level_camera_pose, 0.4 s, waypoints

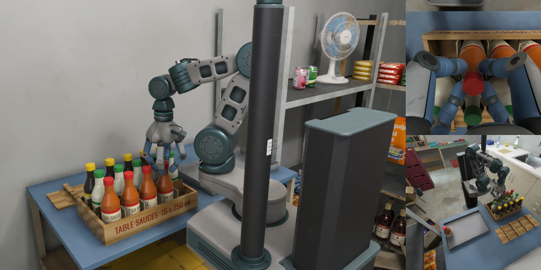R -119 443 982, -1 100 -1, -100 -1 9, 31, tips 0 -25 156, 24 0 156, 0 24 156, -24 0 156. Base. Camera 613, 0 32 95, 100 -1 0
R470611496499600499400499509031t500500500i500500500m500500500r500500500 B500500500

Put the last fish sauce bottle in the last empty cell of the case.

R470607496499600499400499509039t500496502i506500501m500505500r495500501
